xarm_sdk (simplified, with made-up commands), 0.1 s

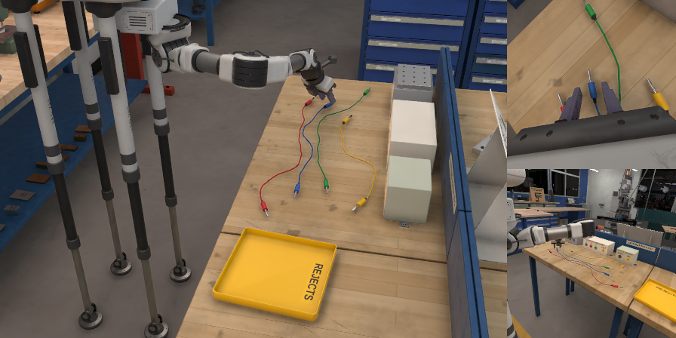R 720 232 37, 33 46 -82, 82 -58 0, 37. Base. Camera 845 -1646 971, -17 82 -55, 98 20 -1
arm.set_servo_cartesian([720.0, 231.8, 37.2, 179.9, -34.5, 54.6])
arm.set_gripper_position(282)
base.move(0.0, 0.0, 0.0)

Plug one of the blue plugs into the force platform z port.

arm.set_servo_cartesian([719.2, 232.1, 20.1, 180.0, -35.0, 55.6])
base.move(-0.1, -0.1, 0.0)
